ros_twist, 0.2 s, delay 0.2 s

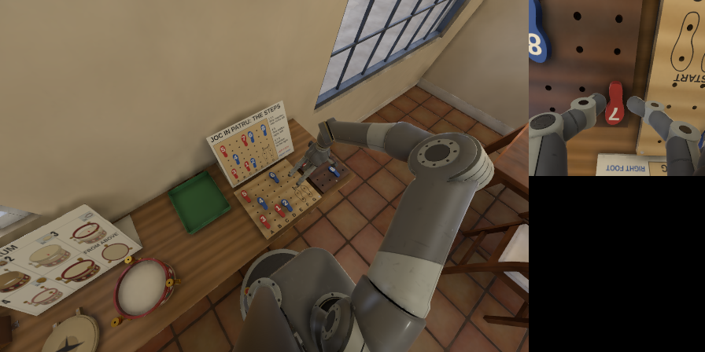R 448 467 868, -3 0 -100, -100 -5 3, 26, tips 0 -26 176, 30 124 157, 0 23 178, -30 124 157. Base. Head 56 62. Camera -24 210 1687, 26 38 -89, 83 -56 0

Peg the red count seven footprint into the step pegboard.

twist: {linear: {x: 0.005, y: -0.002, z: -0.039}, angular: {x: 0.00, y: 0.00, z: 0.00}}
gripper: {position: 0.026}
thumb: {thumb_x: 0.000, thumb_y: 0.000, thumb_z: 0.000}
index: {index_x: 0.000, index_y: 0.000, index_z: 0.000}
middle: {middle_x: 0.000, middle_y: 0.000, middle_z: 0.000}
ring: {ring_x: 0.000, ring_y: 0.000, ring_z: 0.000}
cmd_vel: {linear: {x: 0.000, y: 0.000}, angular: {z: 0.00}}
head: {pan: 0.00, tilt: 0.00}
